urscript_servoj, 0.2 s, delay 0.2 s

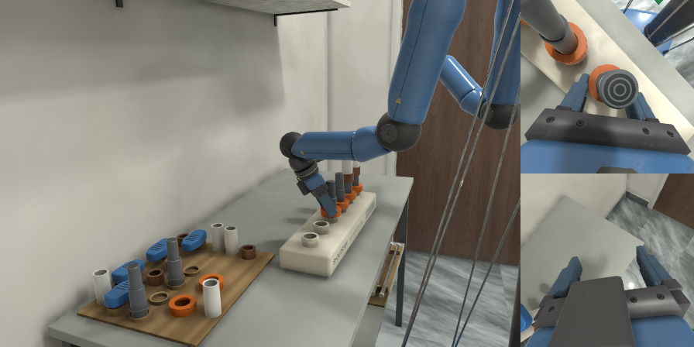R joints 24 -3 131 0 -83 0, 489 -398 370, 65 -29 -71, -40 -91 0, 94. L joints 3 7 77 22 -101 53, 414 153 106, -26 -38 -89, -82 57 0, 59. Torso joints 824. Base. Camera -314 1080 542, 71 -65 -27, -68 -73 -5
servoj([0.4205, -0.0593, 2.2846, 0.0026, -1.4407, -0.0041]) # right
rq_move(0) # right
servoj([0.0562, 0.1218, 1.3493, 0.3803, -1.7672, 0.9293]) # left
rq_move(95) # left
set_torso([0.824])
set_base([0.000, 0.000, 0.0000])

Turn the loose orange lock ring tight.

servoj([0.4199, -0.0587, 2.2849, 0.0023, -1.4417, -0.0038]) # right
servoj([-0.1181, 0.2708, 1.1485, 0.1308, -1.8762, 0.2886]) # left
rq_move(65) # left
set_base([0.000, 0.000, 0.0003])
